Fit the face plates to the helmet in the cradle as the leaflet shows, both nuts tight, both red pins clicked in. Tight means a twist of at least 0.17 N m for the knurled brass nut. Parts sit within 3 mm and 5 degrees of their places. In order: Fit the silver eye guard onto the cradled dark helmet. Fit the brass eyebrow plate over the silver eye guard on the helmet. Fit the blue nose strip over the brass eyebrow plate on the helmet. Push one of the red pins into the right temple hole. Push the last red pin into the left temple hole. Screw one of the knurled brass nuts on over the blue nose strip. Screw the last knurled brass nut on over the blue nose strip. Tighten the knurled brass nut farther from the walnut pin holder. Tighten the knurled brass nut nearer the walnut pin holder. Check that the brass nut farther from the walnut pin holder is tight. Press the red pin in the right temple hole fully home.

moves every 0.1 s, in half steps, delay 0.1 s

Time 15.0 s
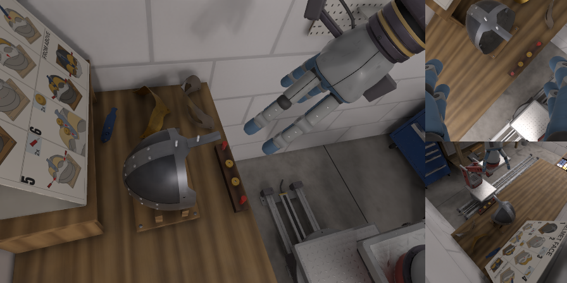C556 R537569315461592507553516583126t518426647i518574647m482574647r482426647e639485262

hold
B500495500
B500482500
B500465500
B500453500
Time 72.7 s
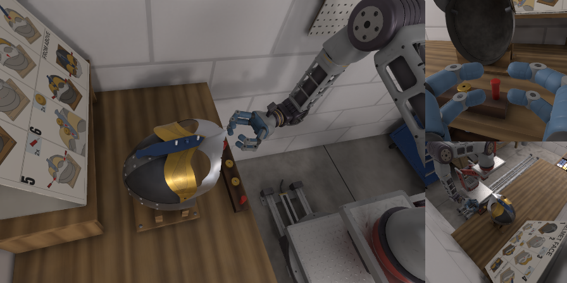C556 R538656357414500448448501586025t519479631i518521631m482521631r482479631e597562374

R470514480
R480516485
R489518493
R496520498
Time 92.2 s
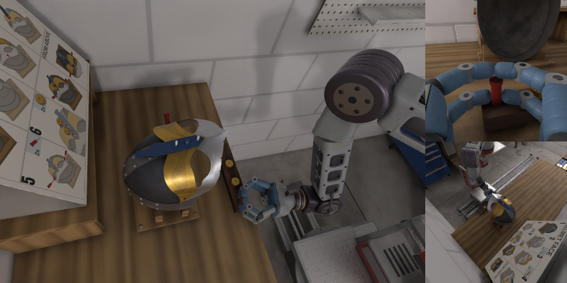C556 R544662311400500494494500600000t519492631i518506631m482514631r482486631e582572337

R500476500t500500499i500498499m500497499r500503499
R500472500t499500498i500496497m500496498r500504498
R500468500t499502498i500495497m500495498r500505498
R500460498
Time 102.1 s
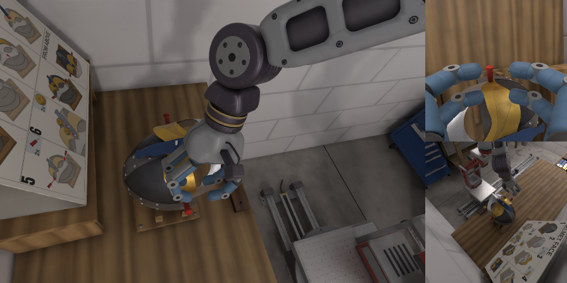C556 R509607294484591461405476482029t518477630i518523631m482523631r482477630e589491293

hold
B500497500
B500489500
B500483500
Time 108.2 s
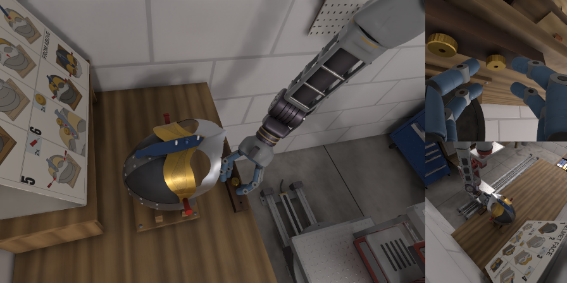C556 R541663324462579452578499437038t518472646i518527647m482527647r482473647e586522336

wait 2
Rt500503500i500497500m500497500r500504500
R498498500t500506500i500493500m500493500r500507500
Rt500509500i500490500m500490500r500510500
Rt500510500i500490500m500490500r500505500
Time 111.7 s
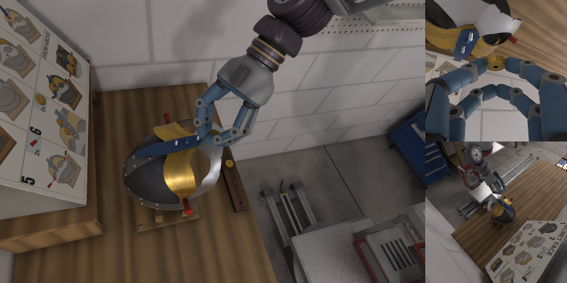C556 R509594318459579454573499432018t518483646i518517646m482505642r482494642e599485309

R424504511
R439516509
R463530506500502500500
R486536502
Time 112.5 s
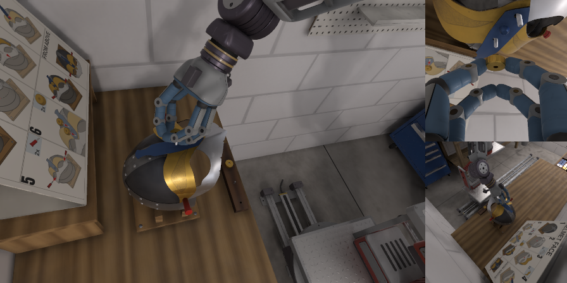C556 R496600320458579455572499431018t518483646i518517646m482505642r482494642e589495311

hold
R500502500502500500500
R502506500
R502508500502500498500
R502510500
R500508500
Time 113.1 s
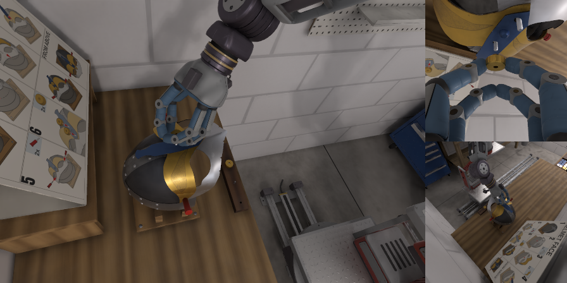C556 R496602320459580456572499431018t518483646i518517646m482505642r482494642e589495311

R500508500502502500500
R500508500
R500508500
R500508500
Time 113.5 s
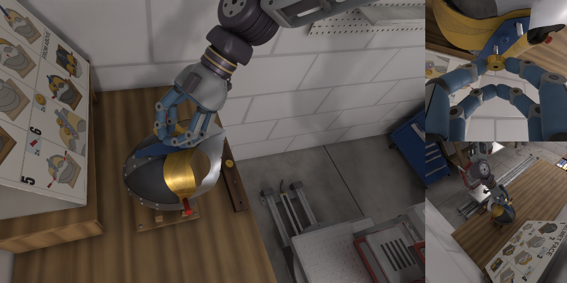C556 R496604320458580457571500430018t518483646i518517646m482505642r482494642e589495311

R500506500
R500504500
hold
hold
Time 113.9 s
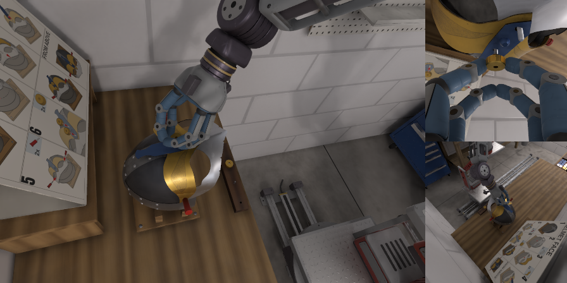C556 R496605320458580457571500430018t518483646i518517646m482505642r482494642e588496311

R500500500
hold
R500502500
R500506500500504500500
R500508500500510500500
R502508500500514500500
R500506500500520500500
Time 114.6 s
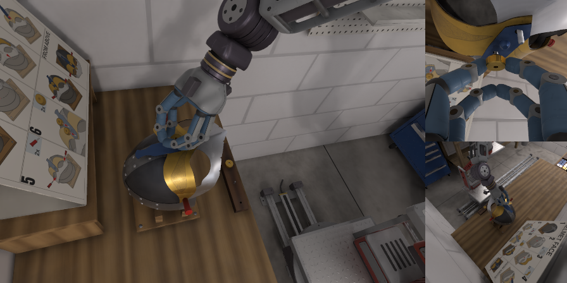C556 R496606320456580459568500427018t518483646i518517646m482505642r482494642e589495311

R498502500500526500500
R500500502500536500500
R500500502500546500500
R500500502500548500500
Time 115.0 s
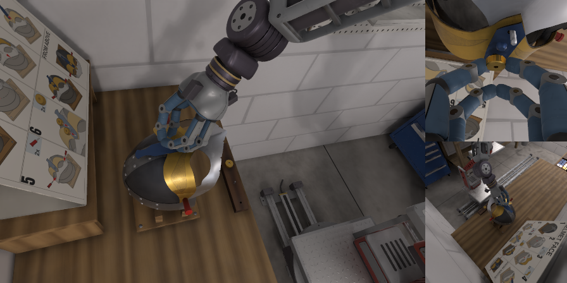C556 R496606321448580469551500414018t518483646i518517646m482505642r482494642e591491307

R500502502500542500500
R500502500500528500500
R500500500500514500500
hold
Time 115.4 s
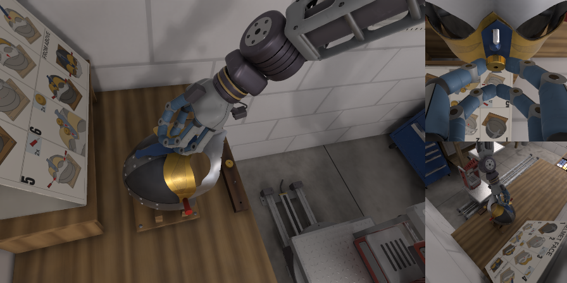C556 R495606321442580483528500404018t518483646i518517646m482505642r482494642e592488304

hold
R500500500500492502500t500513494i500481492m500491495r500510495
R502498502500484502500t500505499i500493498m500497499r500503499
Rt500499500i500501500m500501500r500499500
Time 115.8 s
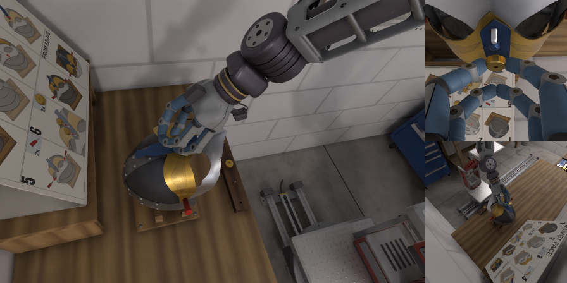C556 R495606321442580482530500405019t518483646i518517646m482506643r482494642e592489305

hold
R500500500t500499500
R502500502t500499500i500500499m500501500r500499500
R511500507t500497500i500501500m500502500r500498500
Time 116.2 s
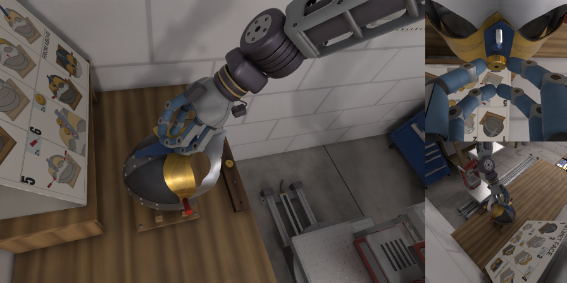C556 R495606321443579480533500406023t518481647i518520647m482507643r482492643e592489305

R520500517t500498500i500501500
R519500522
R506500521t500501500
R468500502
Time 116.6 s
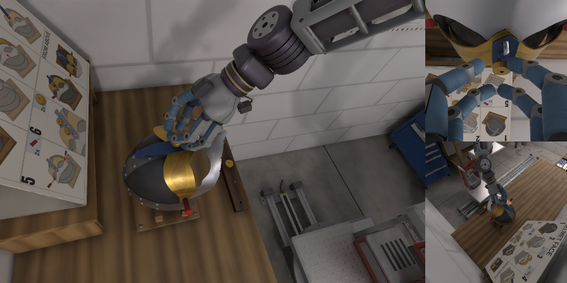C556 R499606325443579480533500406027t518479647i518522647m482509643r482491643e594488307

R438500478
R449500458500500502500
R496500453i500490498
R545498477i500496499m500507502r500494502
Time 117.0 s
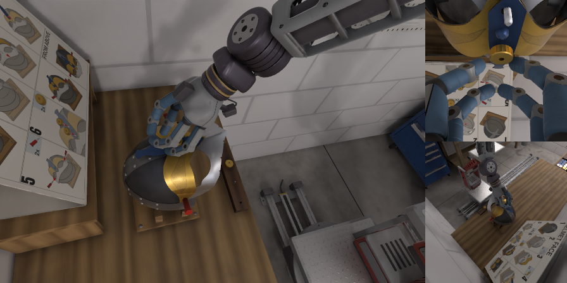C556 R492606319443579479534500406026t518480647i518522647m482509643r482491643e590490304

R567500512m500509503r500492503
R548502540t501503499r500492502
R507502545t501507498
R455502523m500503500r500497500
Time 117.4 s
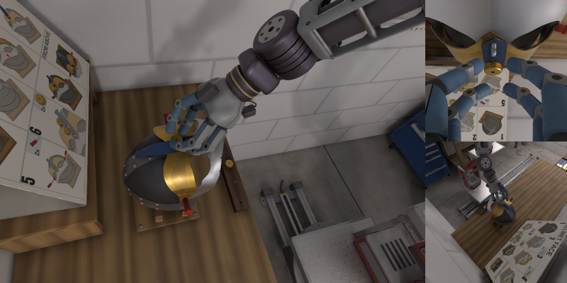C556 R499606324442579479534500406025t518480647i518520646m482517646r482483645e594488307

R433500488t500501500m500502501r500498501
R448500460t500499500
R493500455t500499500i500491499
R545496477i500497500m500501500r500499500
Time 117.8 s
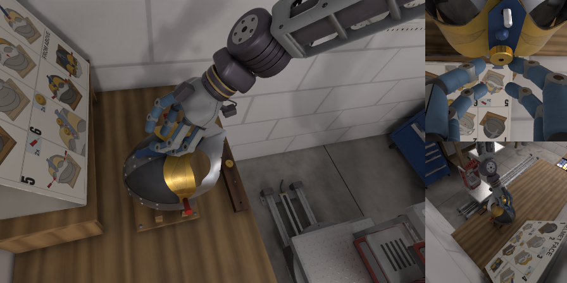C556 R492606319443579479534500406025t518480646i518521647m482519647r482480646e590490304

R567500512
R548502540i500501500
R505502545t501508498
R453502523t500502500
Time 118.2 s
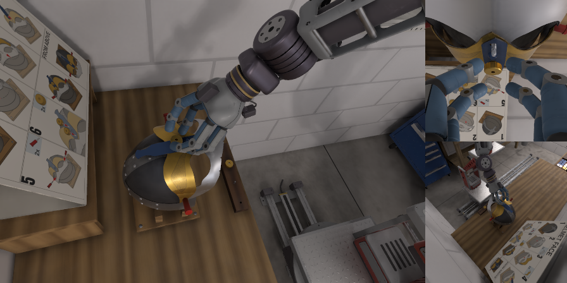C556 R499606324442579479534500406025t518479646i518520647m482520647r482480646e594488307

R433500488
R450500460i500494499
R496502453i500490498
R547496477i500497500
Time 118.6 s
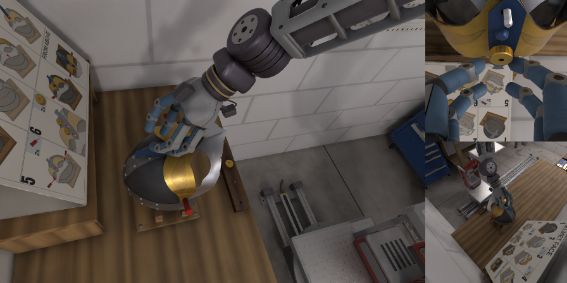C556 R492606319443579479534500406025t518480647i518521646m482520647r482480646e590490304

R567500512
R547502542
R505502545t501507498
R455502523
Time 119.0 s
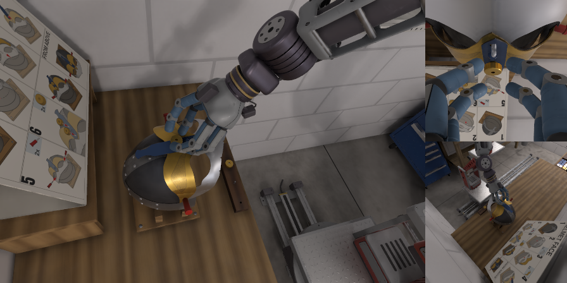C556 R499606324442579479534500406025t518479647i518520647m482520647r482480646e594488307

R433500488
R448498460t500499500i500495499
R494500453t500499500i500491498
R547496477i500497499
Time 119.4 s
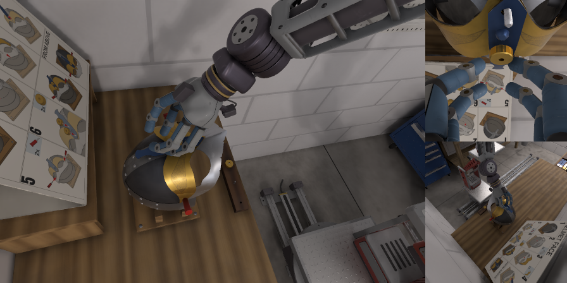C556 R492606319443579479534500406026t519479647i518521647m482520647r482480646e590490304

R567502512
R549502542t500503499
R505502545t500508498
R455502523t500502500
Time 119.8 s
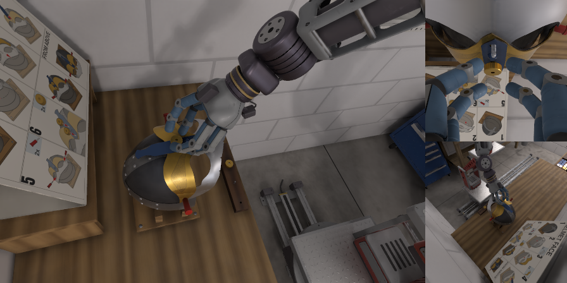C556 R499606324442579479534500406025t518479646i518520646m482520647r482480646e594488307

R431500488
R448500460
R493500455i500491498
R547496477i500497500
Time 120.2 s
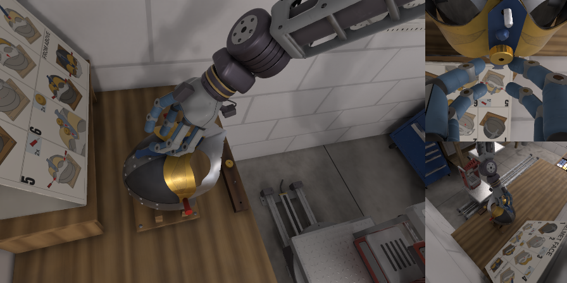C556 R492606319443579479534500406025t518480647i518521646m482520647r482480646e590490304

R567500512
R548502540i500501500
R505502545t501507498
R455502523t500502499
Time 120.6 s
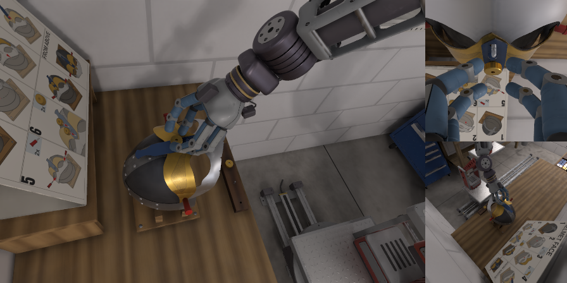C556 R499606324442579479534500406025t518479647i518520646m482520647r482480646e594488307

R433500488
R450500460i500495499
R493502455i500490499
R545496477i500497500
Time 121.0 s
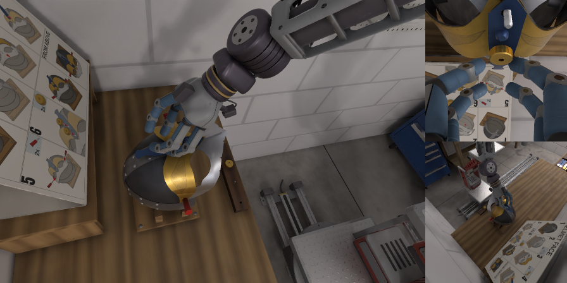C556 R492607319443579479534500406025t518480646i518521646m482520647r482480646e590490304

R566500508
R536502522
R488502515t501508498
R469502506t500503500
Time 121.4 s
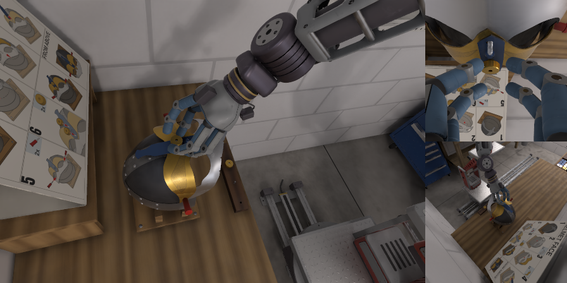C556 R497607321442579479534500406025t518479646i518520647m482520647r482480646e593488305

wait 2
R500500502
hold
Rt500499500
R507500505
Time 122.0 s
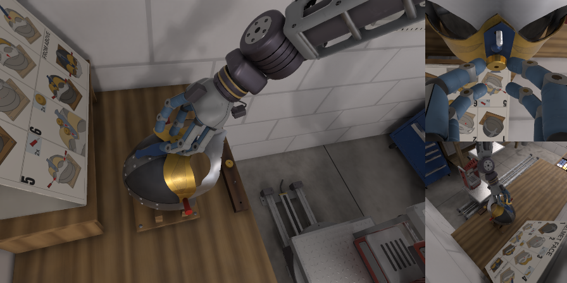C556 R495607321442579479534500406024t518480647i518521647m482520647r482480646e592489305

R519500512
R522498521
R515500524500498500500
R488502513
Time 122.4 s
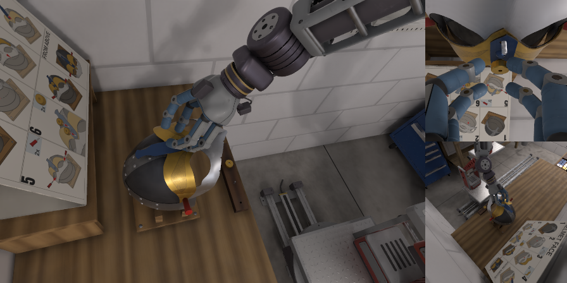C556 R499606325442579479534500406025t518479647i518521647m482520647r482480646e594488307

R447500492
R437498468
R467500454i500490499
R523500462i500493499
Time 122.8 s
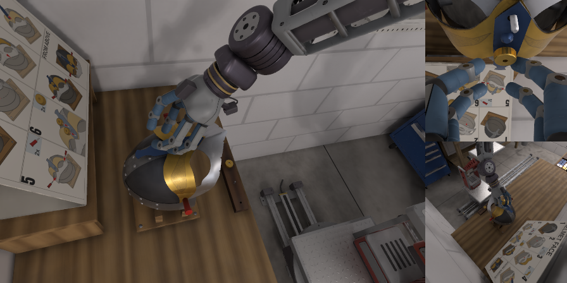C556 R491607320443579479534500406027t518479647i518522647m482520647r482480646e589491305

R561498493i500498500
R561500530
R528502548t501507498i500501500
R477502538
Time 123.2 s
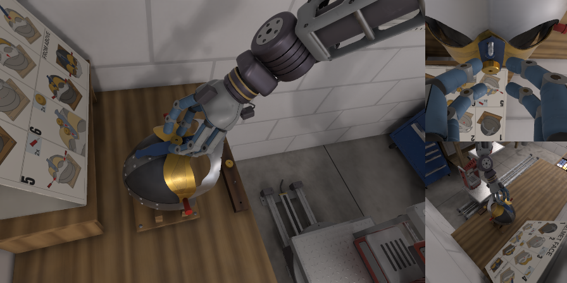C556 R500606323442579479534500406025t518479647i518520647m482520647r482480646e594488306

R437502504t500501500
R437500470
R467500454i500490498
R523496462
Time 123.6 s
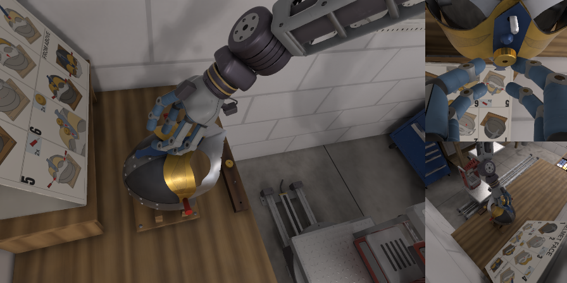C556 R491607320443579479534500406026t518480647i518522647m482520647r482480646e589491305

R563498494i500498500
R561502530
R530502548i500501500
R476502535t501504498
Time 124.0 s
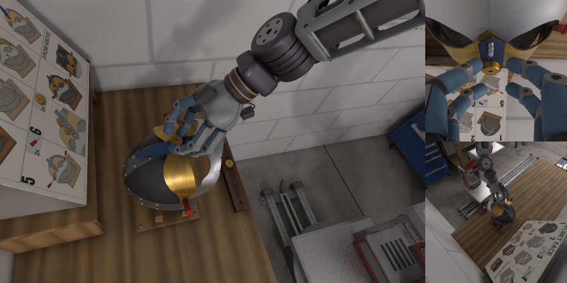C556 R500606323442579479534500406025t518479647i518520647m482520647r482480646e594488306

R437502504t500501499
R437500470
R469500454i500491499
R523498462i500494499
